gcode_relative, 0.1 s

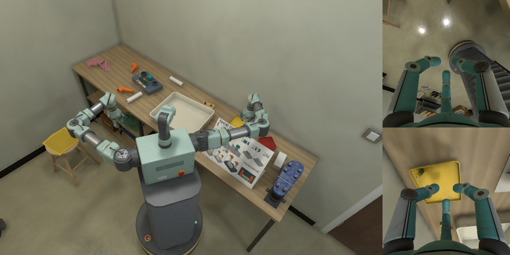R 297 -686 119, 6 1 -100, 10 99 1, 32, tips 0 -24 147, 21 12 147, -21 12 147. L 525 220 137, -2 -6 -100, 22 -97 6, 26, tips 0 21 146, 18 -10 147, -18 -10 147. Base. Camera -710 156 1429, 61 -25 -75, -32 -95 5

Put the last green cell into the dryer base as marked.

T1 G91 G1 X6.6 Y-17.5 Z-6.8 A0.1 B1.0 C-1.2 S32.3
